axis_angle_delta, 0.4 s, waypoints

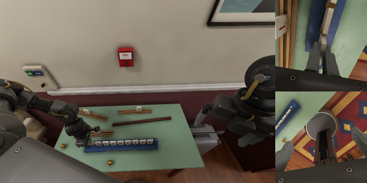R 362 -151 494, 0 0 -100, -18 -98 0, 110. L 277 402 102, 1 -1 -100, -93 -38 0, 7. Head 20 45. Camera 145 28 813, 66 24 -71, 34 -94 0

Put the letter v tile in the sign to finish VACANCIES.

right position: 0.1 0.0 0.0
left position: 0.0 -0.1 -2.3; rotation: -0.99 0.13 0.02 0.8; gripper: 2.4
